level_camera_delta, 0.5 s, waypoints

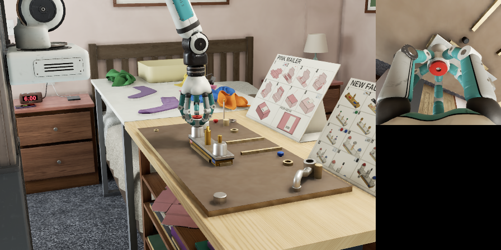R 22 354 1390, 1 100 0, 0 0 -100, 35, tips 0 -26 146, 25 -8 146, 15 21 145, -14 20 146, -24 -8 146. Base. Camera 457, -1 26 97, 100 2 0

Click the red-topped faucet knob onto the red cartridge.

R498510499500500500485t500523486i470509480m482475480r519473478l530509479 B500500500
